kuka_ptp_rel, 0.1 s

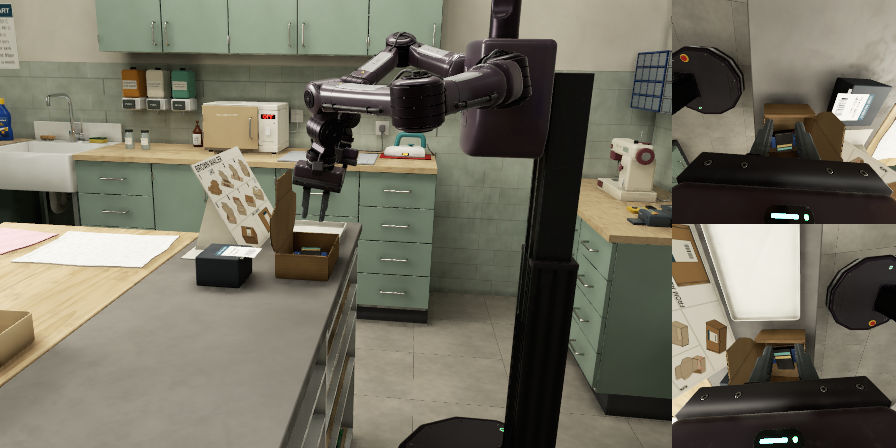R joints 111 36 -124 110 -53 3 -110, 483 -119 188, 16 15 -98, -99 -1 -16, 30. L joints 77 56 -81 107 -78 -8 -132, 481 204 187, 15 -16 -98, 99 0 15, 30. Torso joints 862. Base. Camera 253 1525 517, 13 -96 -26, -99 -13 2

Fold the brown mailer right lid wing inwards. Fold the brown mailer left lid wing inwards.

R: PTP_REL {A1 -1.11, A2 -4.52, A3 1.62, A4 -7.16, A5 -4.44, A6 4.35, A7 -2.19}
L: PTP_REL {A1 5.09, A2 -5.67, A3 -5.11, A4 -6.50, A5 -1.55, A6 3.80, A7 0.09}
SET_torso({t1 2.6})
